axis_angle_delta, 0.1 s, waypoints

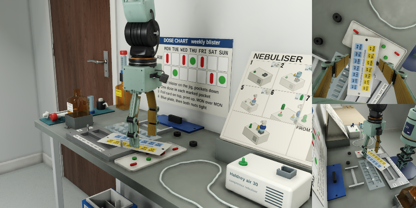R 663 236 55, 1 1 -100, -94 -34 -1, 107. Camera 49 -508 408, 65 72 -24, 74 -67 0

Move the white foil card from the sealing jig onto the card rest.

position: 0.1 0.0 -0.8; rotation: 0.59 -0.61 0.52 0.2
